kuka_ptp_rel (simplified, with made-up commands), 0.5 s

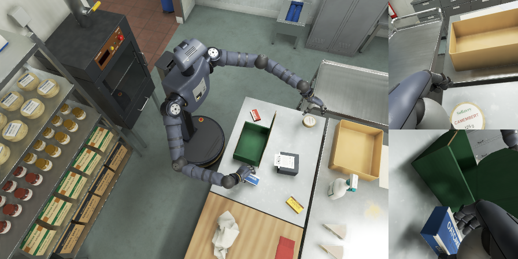R joints 42 43 -28 78 93 -73 -94, 615 -266 53, 46 14 -88, -11 99 10, 50, tips 15 14 125, 21 79 125, 4 79 125, -12 76 122, -28 75 109. L joints 75 34 -69 53 57 -53 59, 783 306 100, 19 -33 -93, -87 -50 0, 96, tips 15 12 123, 21 -105 124, 4 -105 125, -13 -106 122, -28 -104 102. Torso joints 694. Base. Camera 677 -675 1483, -32 32 -89, 83 55 -11

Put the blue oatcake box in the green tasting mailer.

R: PTP_REL {A1 -0.61, A2 0.56, A3 0.33, A4 1.22, A5 0.14, A6 0.07, A7 0.58}
R: GRIP(35.1)
R: SET_ring({ring_x 0.1, ring_y -2.8, ring_z -0.5})
L: PTP_REL {A1 0.00, A2 0.06, A3 -0.01, A4 0.13, A5 -0.04, A6 -0.03, A7 0.08}
L: GRIP(95.6)
